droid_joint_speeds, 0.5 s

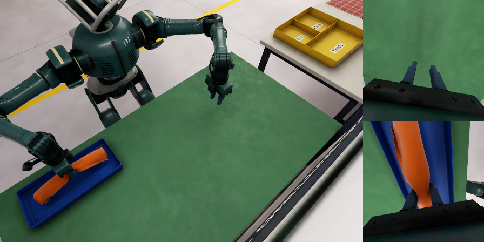R joints 101 77 -93 105 -86 96 -64, 412 -406 947, 1 0 -100, -100 -3 -1, 29. L joints 104 42 -92 82 -81 98 -49, 526 242 998, 0 1 -100, 100 0 0, 34. Torso joints 330. Base. Camera 944 -257 1755, -46 33 -82, 61 79 -2

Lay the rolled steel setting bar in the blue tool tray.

[-0.04, 0.10, 0.00, -0.03, -0.03, -0.03, -0.14, 0.82, 0.00, 0.00, 0.00, 0.00, 0.00, 0.00, 0.00, 0.69, 0.000, 0.000, 0.000, 0.000]
